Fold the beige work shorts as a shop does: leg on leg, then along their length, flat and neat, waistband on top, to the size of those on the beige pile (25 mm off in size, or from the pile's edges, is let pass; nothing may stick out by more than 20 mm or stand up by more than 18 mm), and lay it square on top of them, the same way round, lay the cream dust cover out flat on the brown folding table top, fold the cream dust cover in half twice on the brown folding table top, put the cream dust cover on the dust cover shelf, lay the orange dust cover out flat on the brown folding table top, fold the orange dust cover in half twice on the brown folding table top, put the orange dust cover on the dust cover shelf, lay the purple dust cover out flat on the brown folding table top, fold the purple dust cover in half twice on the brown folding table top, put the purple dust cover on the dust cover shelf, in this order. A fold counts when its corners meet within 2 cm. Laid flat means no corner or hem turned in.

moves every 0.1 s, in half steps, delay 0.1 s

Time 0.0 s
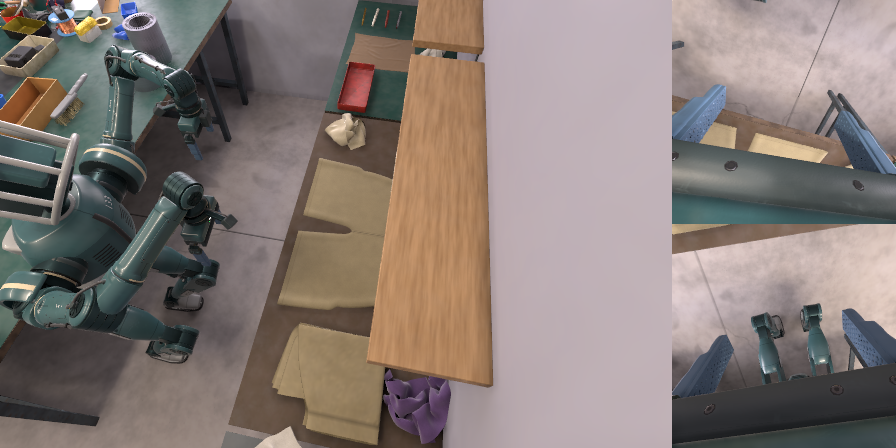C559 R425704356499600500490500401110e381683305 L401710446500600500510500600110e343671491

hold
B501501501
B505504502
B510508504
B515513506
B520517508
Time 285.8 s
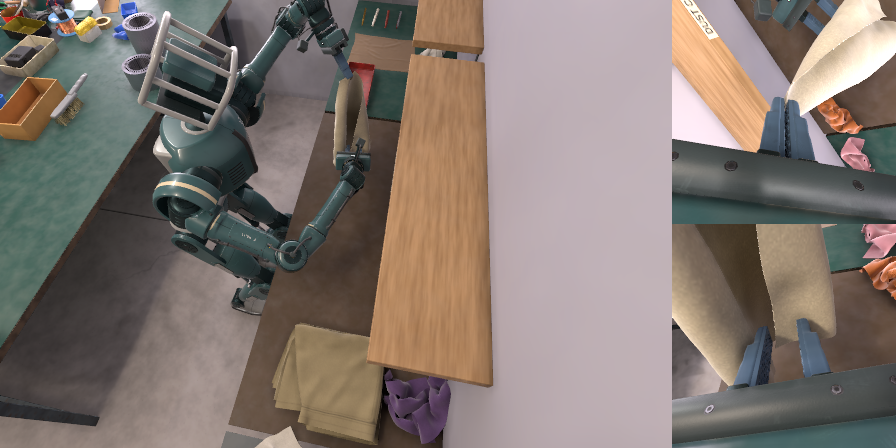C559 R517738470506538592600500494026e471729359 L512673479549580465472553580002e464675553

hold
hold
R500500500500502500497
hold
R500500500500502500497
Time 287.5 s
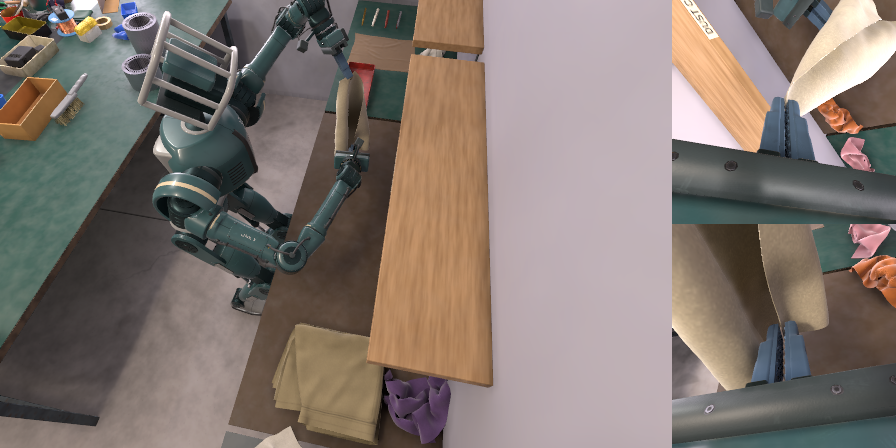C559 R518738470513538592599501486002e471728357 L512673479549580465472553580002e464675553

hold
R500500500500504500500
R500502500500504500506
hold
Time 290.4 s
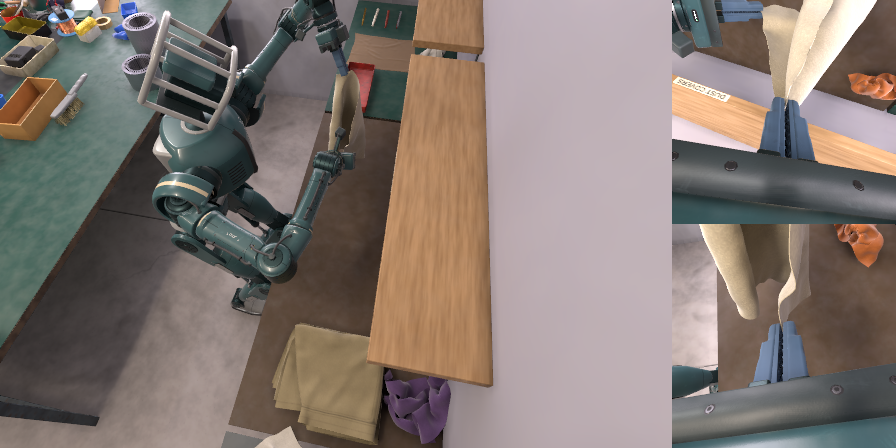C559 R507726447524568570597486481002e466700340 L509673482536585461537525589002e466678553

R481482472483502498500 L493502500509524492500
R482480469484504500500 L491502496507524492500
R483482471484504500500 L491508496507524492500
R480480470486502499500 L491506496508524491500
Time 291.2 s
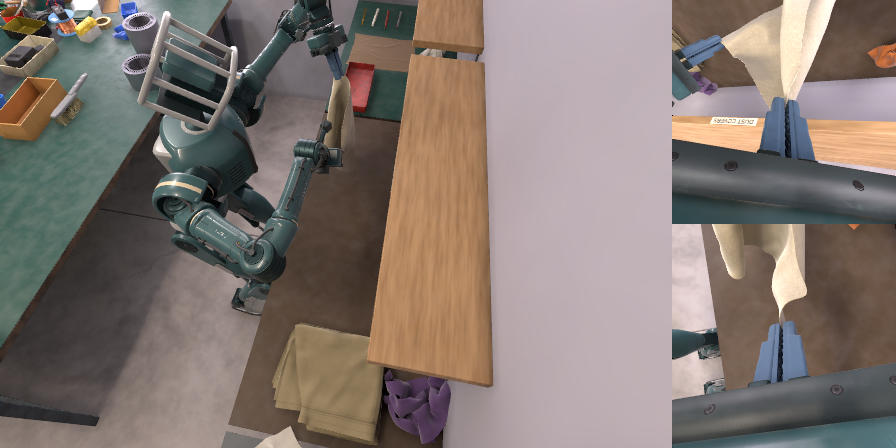C559 R499717434529582550596479480002e460687336 L505676480533585460569507572002e465679554

R480480473485502497500 L486508496508524493500
R480480473485504497500 L488510495509524492500
R480480473484504500500e484464500 L487512494508524491500
R481480474484502500500e485466502 L488512495508524491500
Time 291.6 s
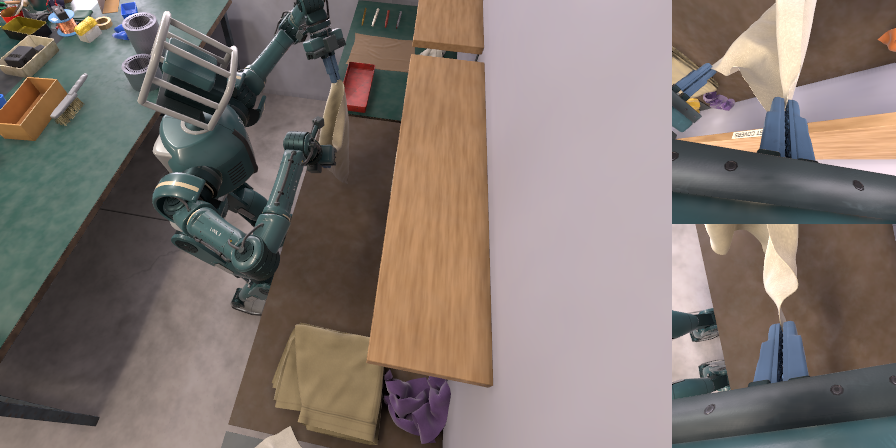C559 R495712428531586540595475481002e457681335 L502678479531586459581498558002e465681555

R481482479483502498500 L488510495507524492500
R481482479485504497500 L488512495507524492500e492502507
R481482479486504499500 L488514495504524491500
R481480479486504499500 L487514494503526489500
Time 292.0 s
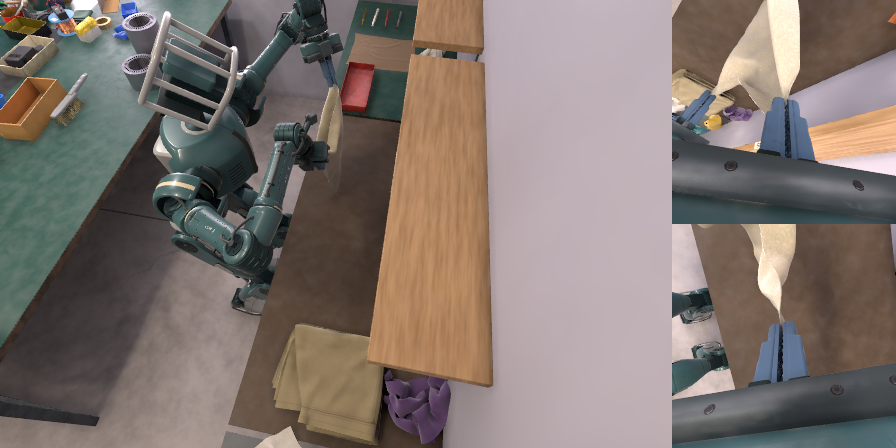C559 R490708422533590527594471482002e454675335 L499681477529585457591489540002e464682556

R482482480486506499500 L487516494503526489500
R481482479486506499500 L487518494504526491500
R479482480486504499500 L485520495502524492500
R481482479486504499500 L486522492501524490500
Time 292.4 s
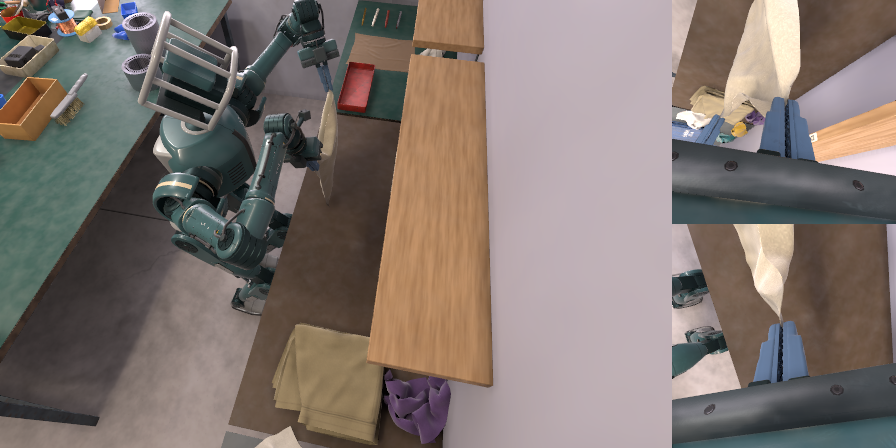C559 R486704417535592516593468482002e452670336 L496686476527584454596481521002e463685558

R480484481484504500500 L487522494503524489500
R481484483484506500500 L487524494504526491500
R484486484486506499500 L487526494504526491500
R484486484486504499500 L486526492501524490500
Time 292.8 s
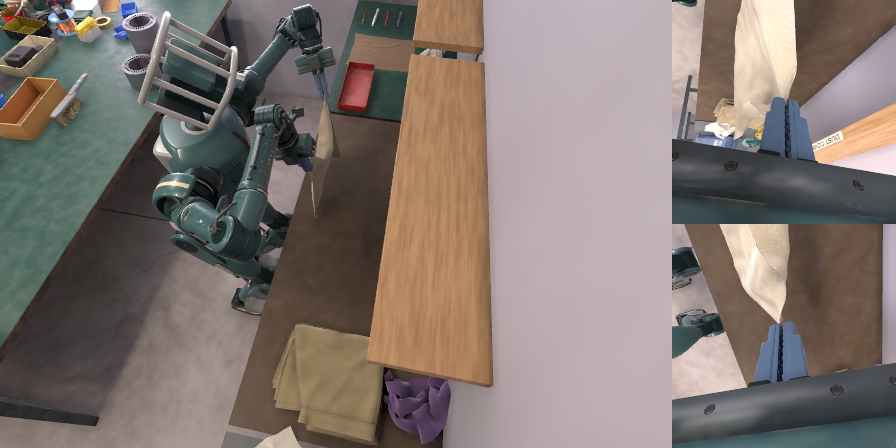C559 R482701414536593506592466482002e450665338 L493690475525584451596474504002e462688560

R482486485486504499500 L484526493501524490500
R484486488487504498500 L486524496502522492500
R488490491488504500500 L491522496502520492500
R492492493491504501500 L493518495501516495500
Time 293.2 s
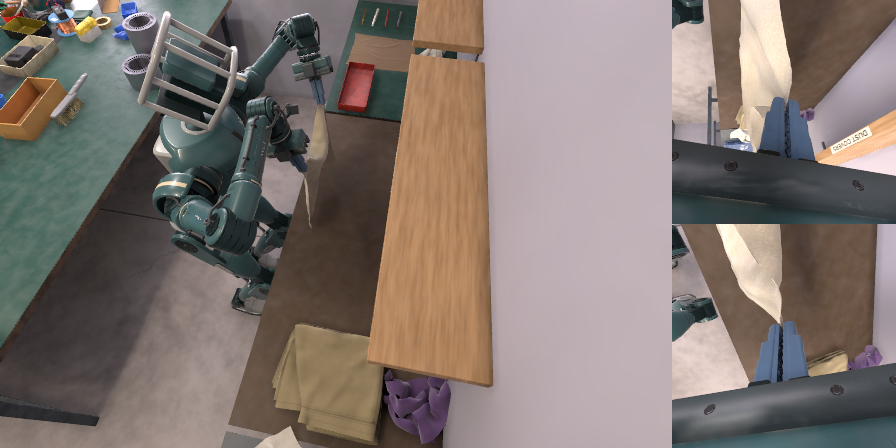C559 R479698411537593496591463483002e448661340 L490696473522583449594467488002e460692562

R494494497495502499500 L494512497502510496500
hold
R499500498498500501500
hold
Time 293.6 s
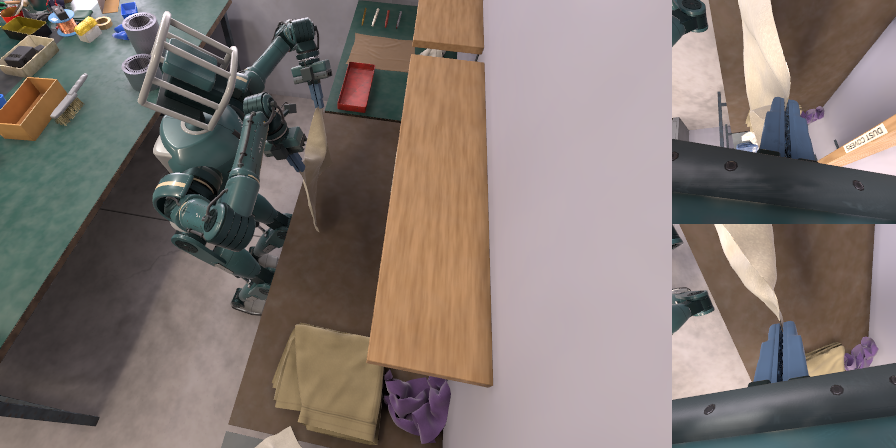C559 R478697411537593493591462483002e448660341 L489697473521583448593466483002e460692562

R500500500500500500500 L500500500
hold
R500500500
hold
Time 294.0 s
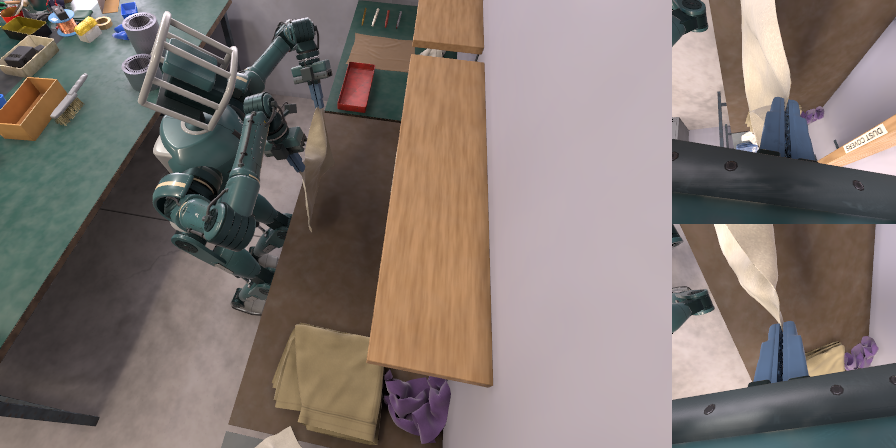C559 R478697411537593493591462483002e448660341 L489697473521583448593466483002e460692562

hold
hold
hold
hold
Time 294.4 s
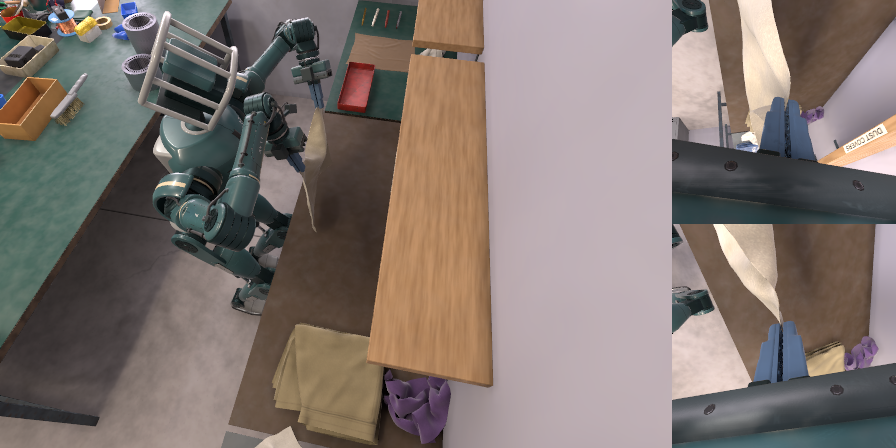C559 R478697411537593493591462483002e448660341 L489697473521583448593466483002e460692562

hold
hold
hold
hold
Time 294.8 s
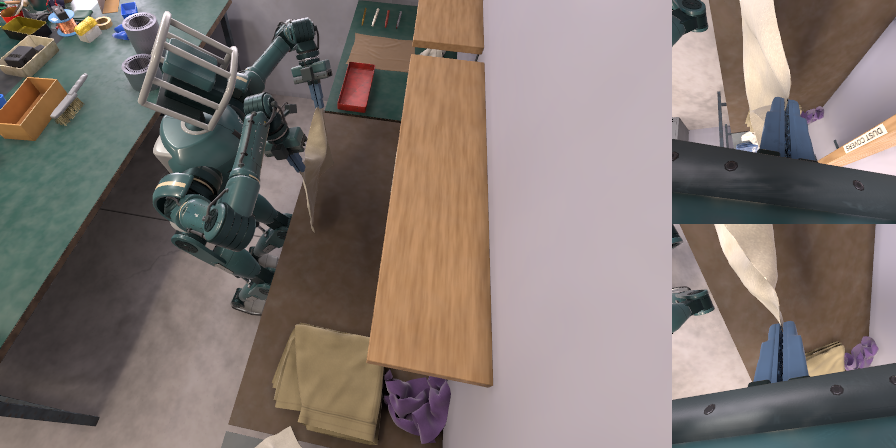C559 R478697411537593493591462483002e448660341 L489697473521583448593466483002e460692562

hold
hold
R494500501501500502500 L494500501
R487502501502500503500 L489502504499500503500
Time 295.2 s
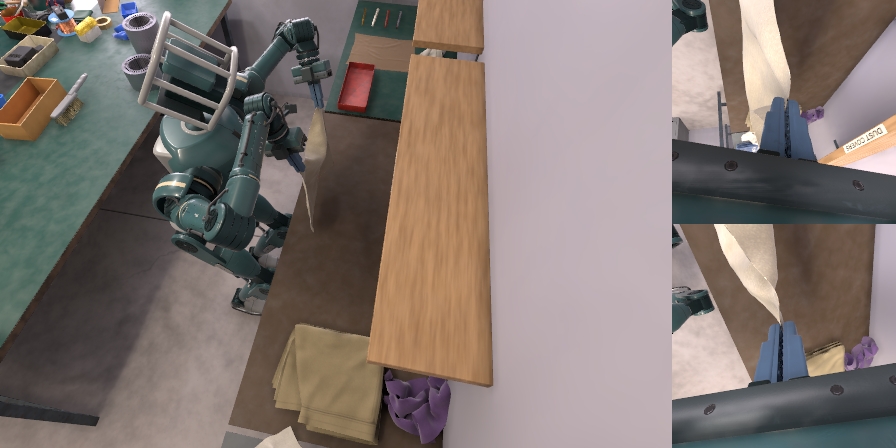C559 R478697411537593493591463483002e448660341 L489697473521583448593466483002e460692562

R480502502505500504500 L482502506499502505500
R476504502506498506500 L476504507500502507500
R472504504506498506500e491498492 L473504506502500508500
R471504505506498506500 L473502506502500508500
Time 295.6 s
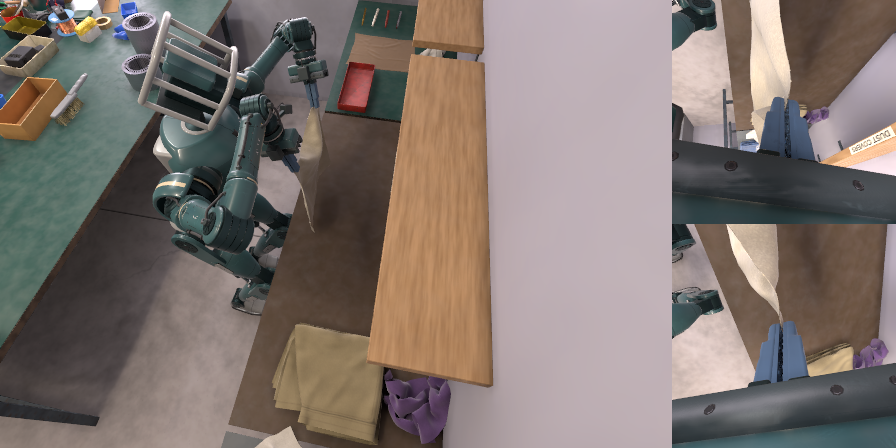C559 R473698411533594497593467482002e447660339 L484698474517584448594471483002e458693563

R471502503504500507500 L472502507501500509500
R473502502504500507500 L472504507501500509500
R471502503506498506500 L473504506500502507500
R472502504507498508500 L473502506500502507500
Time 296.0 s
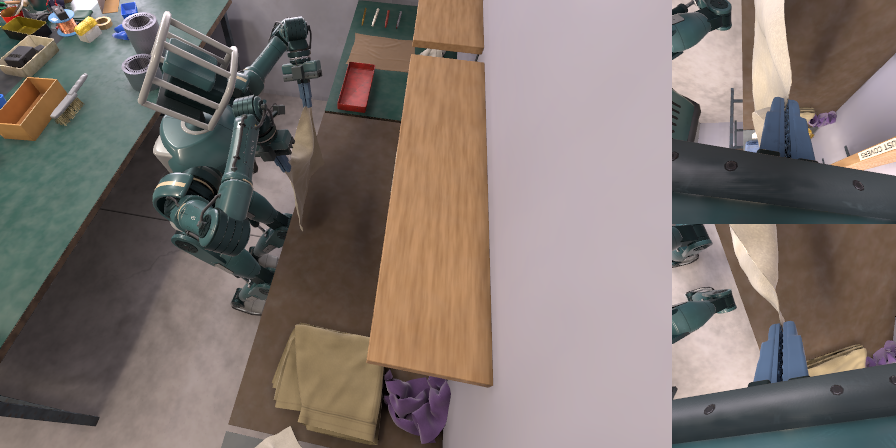C559 R466699412529596500594472482002e445661338 L478699475512585448596476483002e456694565

R474504503507500508500 L473502509502500508500
R472504504506500506500 L473502509502500508500
R471502503506498506500 L473502506500500507500
R471502503504498507500 L472502507500500507500
